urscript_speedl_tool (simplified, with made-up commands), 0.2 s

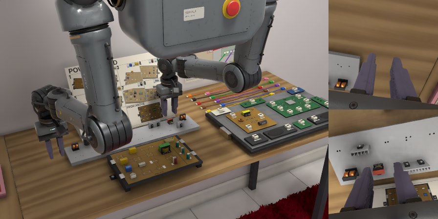R 4 769 1368, -1 100 -1, -89 -1 -45, 34. L -381 747 1058, 0 100 0, -89 0 -45, 25. Base. Camera 840, -1 49 87, 100 2 0

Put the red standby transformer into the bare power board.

right: speedl(in_tool([-0.074, -0.050, 0.073, 0.00, 0.00, 0.00]), a=5)
right: rq_move(163)
left: speedl(in_tool([0.000, 0.000, 0.000, 0.00, 0.00, 0.00]), a=5)
left: rq_move(186)
set_base([0.000, 0.000, 0.00])
